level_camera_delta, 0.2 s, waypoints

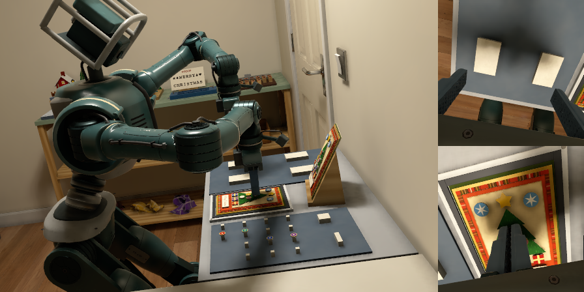R 21 501 1174, -2 100 2, 0 2 -100, 3. L -11 413 1408, -1 100 0, 0 0 -100, 110. Base. Camera 535, -4 30 95, 99 15 0

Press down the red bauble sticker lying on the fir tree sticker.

R496489492500506499522 L500500500 B500500500
